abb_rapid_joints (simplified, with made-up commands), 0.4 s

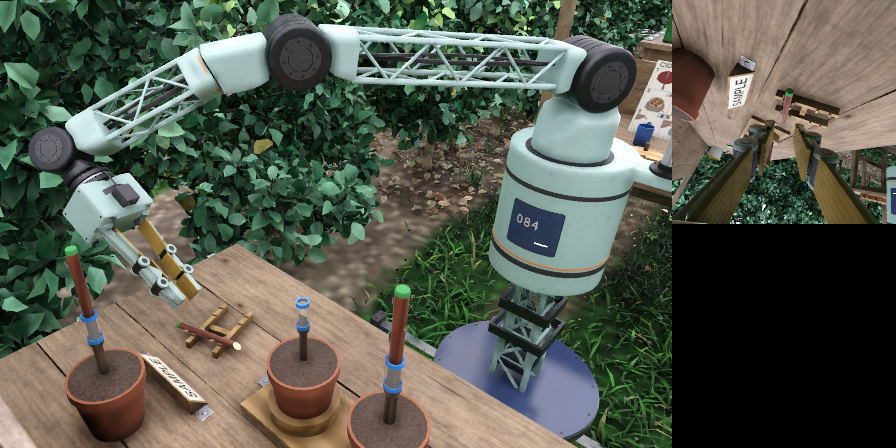R joints 34 80 37 38 104 28, 889 -336 95, -13 80 -58, -93 -30 -20, 31. Torso joints 164. Base. Camera 1275 389 698, -64 -58 -51, -68 73 2
MoveAbsJ [33.9,80.0,36.5,37.7,104.0,28.2], v10, fine, tool0;
g_MoveTo 31.0;
Set_torso [164.1];
Set_base [0.0,0.0,0.0];

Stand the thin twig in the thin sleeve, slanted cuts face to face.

MoveAbsJ [34.5,81.6,35.9,39.0,102.7,25.7], v60, fine, tool0;
Set_base [0.0,-0.1,0.0];
